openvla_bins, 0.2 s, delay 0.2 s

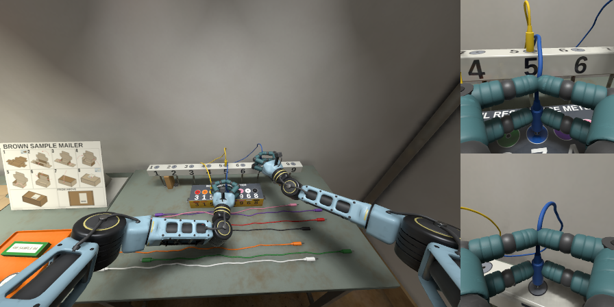R 134 6 707, -41 -55 73, 91 -24 33, 0, tips 19 -5 107, 19 6 108, -19 11 107, -19 -10 107. L -16 121 668, 9 -59 80, 100 5 -7, 0, tips 19 6 108, 19 -6 108, -19 -11 107, -19 11 107. Base. Camera 1394, 0 -81 -59

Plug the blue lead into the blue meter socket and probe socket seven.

128 132 131 128 128 128 0 128 128 128 128 128 128 128 128 128 128 128 128 128 132 131 128 128 128 0 128 127 127 128 128 128 128 128 127 128 128 128 128 128 128
